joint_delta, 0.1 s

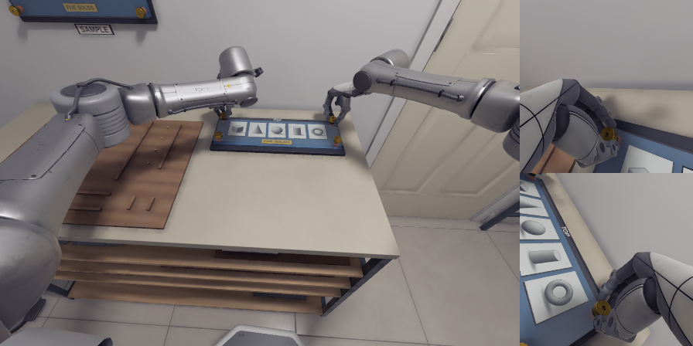R joints 80 46 -81 72 90 -43 5, 825 -176 50, -1 -1 -100, 79 62 -1, 17, tips 16 33 134, 26 68 136, 7 66 134, -11 43 67. L joints 76 37 -76 76 49 -92 106, 805 208 50, 0 0 -100, -64 -77 0, 17, tips 16 -36 134, 26 -68 136, 7 -70 135, -11 -44 68. Torso joints 591. Base. Camera 136 8 507, 66 7 -75, 11 -99 0

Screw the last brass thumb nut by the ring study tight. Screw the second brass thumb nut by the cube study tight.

R511510438576276487900485t501514496i499492497m500495498r500500497 L478566503579482629342485t501486496i498508497m500508497r500500498 B500500500
